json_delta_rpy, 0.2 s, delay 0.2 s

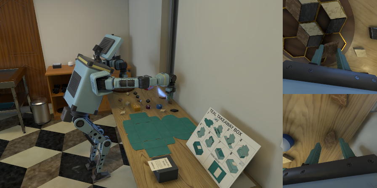R 642 -422 49, 0 0 -100, 93 37 0, 52. L 406 85 74, 0 1 -100, -3 -100 -1, 35. Base. Camera -517 -1827 880, 47 79 -40, 86 -51 0

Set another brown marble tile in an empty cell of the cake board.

{"left": {"position": {"x": 5.6, "y": 28.9, "z": -0.3}, "rotation": {"roll": -0.3, "pitch": -0.1, "yaw": 8.6}, "grip": 0.23}}
